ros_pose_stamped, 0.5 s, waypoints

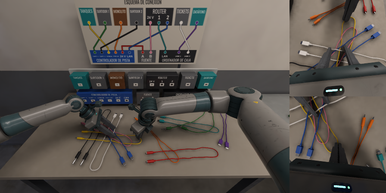R 551 31 15, 18 19 -97, 73 -69 0, 2. L 580 182 22, 5 -53 -84, -98 -18 6, 50. Base. Head 0 36. Camera 140 0 590, 81 0 -59, 0 -100 0
right_pose: {position: {x: 0.5512, y: 0.0306, z: 0.0147}, orientation: {x: -0.910, y: -0.393, z: -0.119, w: 0.052}}
right_gripper: {position: 0.0023}
left_pose: {position: {x: 0.5804, y: 0.1815, z: 0.0217}, orientation: {x: 0.744, y: -0.607, z: 0.194, w: 0.200}}
left_gripper: {position: 0.0496}
base: {forward: 0.0000, left: 0.0000, turn_left: 0.000}
head: {pan: -0.002, tilt: 0.628}

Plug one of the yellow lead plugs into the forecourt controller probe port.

right_pose: {position: {x: 0.5513, y: 0.0313, z: 0.0135}, orientation: {x: -0.910, y: -0.393, z: -0.119, w: 0.052}}
right_gripper: {position: 0.0004}
left_pose: {position: {x: 0.5803, y: 0.1818, z: 0.0194}, orientation: {x: 0.745, y: -0.606, z: 0.192, w: 0.201}}
left_gripper: {position: 0.0497}
base: {forward: -0.0002, left: -0.0002, turn_left: 0.000}
